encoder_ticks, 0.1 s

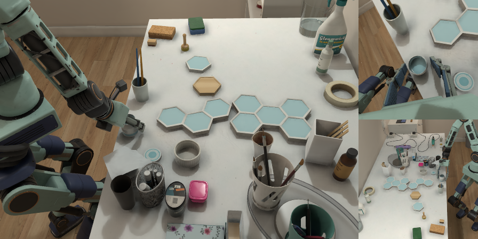R joints 89 25 23 140 47 29 39, 268 -214 36, 44 24 -86, 48 -88 0, 76. Torso joints 272. Camera -31 -887 800, 41 55 -73, 76 -65 -6
3062,2331,2307,3646,2588,2374,2494,76,272

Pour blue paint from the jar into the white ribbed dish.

3069,2334,2314,3648,2597,2370,2482,73,272
